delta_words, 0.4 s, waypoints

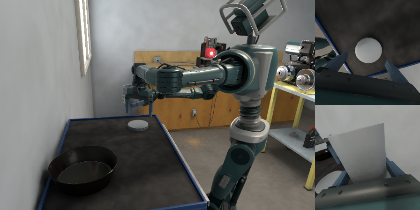R -142 410 1176, -84 12 -53, -54 -1 84, 89. L -77 406 1021, -1 100 0, -93 -1 36, 110. Camera 483, 1 34 94, 100 -3 0

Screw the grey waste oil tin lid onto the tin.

R up 1 tipaway 0 close 15 L left 3 down 52 near 3
